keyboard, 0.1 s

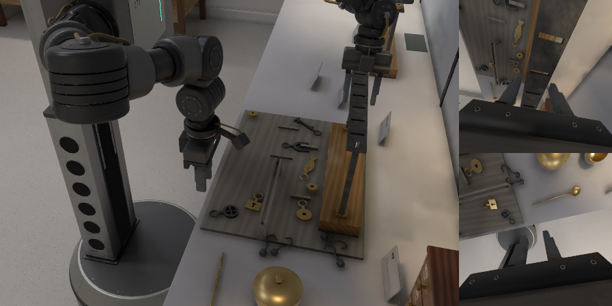R -51 666 719, 0 100 0, -24 0 -97, 31. L 328 628 978, -6 96 -27, 97 0 -23, 56. Base. Camera 1647, 0 64 77, 100 -1 0

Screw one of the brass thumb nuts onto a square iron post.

L> r6 w2
